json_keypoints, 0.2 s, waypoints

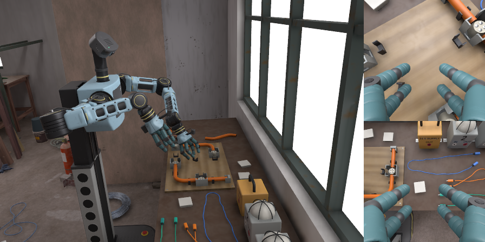R 388 -385 320, 49 1 -87, 1 -100 -1, 42, tips 19 -29 131, 19 29 131, -19 29 131, -19 -28 131. L 491 -33 87, 44 -26 -86, -54 -84 -3, 42, tips 19 30 131, 19 -29 131, -19 -29 131, -19 29 131. Base. Camera 469 -1490 832, -2 94 -35, 100 0 -6
{"right": {"points": [329.1, -386.4, 424.8, 387.4, -354.5, 320.2, 387.7, -416.2, 319.8], "thumb": [18.6, -28.9, 131.4], "index": [18.6, 29.1, 131.2], "middle": [-18.6, 28.8, 131.1], "ring": [-18.6, -28.4, 131.0]}, "left": {"points": [438.2, -1.8, 189.8, 474.3, -58.8, 85.8, 507.9, -6.7, 87.4], "thumb": [18.6, 29.6, 131.2], "index": [18.6, -28.7, 130.8], "middle": [-18.6, -28.7, 131.0], "ring": [-18.6, 28.6, 131.0]}, "base": [0.0, 0.0, 0.000]}

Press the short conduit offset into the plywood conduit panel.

{"right": {"points": [329.2, -386.2, 424.7, 387.3, -354.3, 320.0, 387.6, -416.2, 319.6], "thumb": [18.6, -28.7, 131.3], "index": [18.6, 29.0, 131.2], "middle": [-18.6, 27.9, 130.4], "ring": [-18.6, -28.8, 131.1]}, "left": {"points": [462.7, 47.7, 188.6, 508.8, -2.7, 85.1, 533.5, 54.6, 87.0], "thumb": [18.6, 30.4, 131.3], "index": [18.6, -28.8, 130.9], "middle": [-18.6, -28.4, 131.3], "ring": [-18.6, 29.1, 131.1]}, "base": [0.2, 0.2, 0.000]}
